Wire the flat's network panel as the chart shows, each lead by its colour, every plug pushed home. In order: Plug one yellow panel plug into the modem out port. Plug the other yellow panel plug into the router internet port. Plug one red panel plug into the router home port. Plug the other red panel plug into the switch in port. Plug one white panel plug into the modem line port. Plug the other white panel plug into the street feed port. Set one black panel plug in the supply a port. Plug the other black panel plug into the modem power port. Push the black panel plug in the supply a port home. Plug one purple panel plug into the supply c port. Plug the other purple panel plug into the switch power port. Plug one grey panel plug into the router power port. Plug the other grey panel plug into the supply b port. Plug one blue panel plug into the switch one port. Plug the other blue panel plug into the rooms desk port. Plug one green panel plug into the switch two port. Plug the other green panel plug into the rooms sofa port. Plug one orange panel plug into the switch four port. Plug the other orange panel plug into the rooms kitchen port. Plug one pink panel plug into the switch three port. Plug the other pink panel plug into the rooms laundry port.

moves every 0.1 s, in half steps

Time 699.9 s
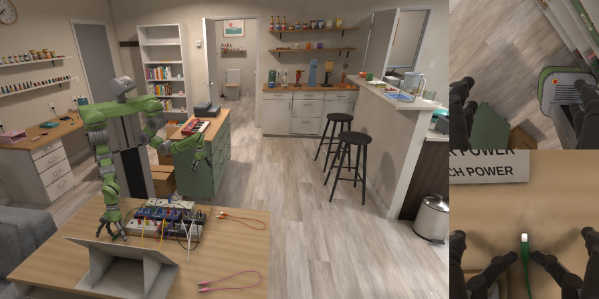C525 R338742503494595470402500519126t518416643i518582643m482518647r482482647e306693589 L445728657500600500420500440126t518574647i518426647m482426647r482574647e377693680

R498520501
R498510501
hold
hold
Rm500496501r500505501
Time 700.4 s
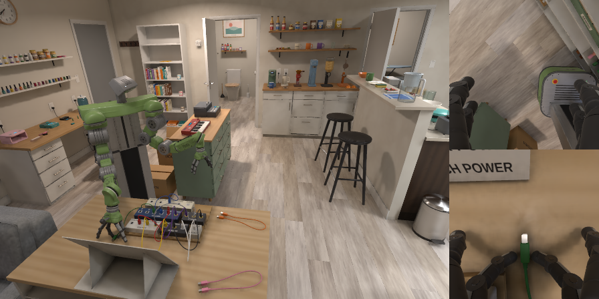C525 R338743503494595470402500519126t518416643i518582643m482518646r482482646e306694589 L445728657500600500420500440126t518574647i518426647m482426647r482574647e377693680

Rm500477491r500524491
Rr500523491
Rm499484493r499516493
Rm499484493
Rm499484493
Rm499484493
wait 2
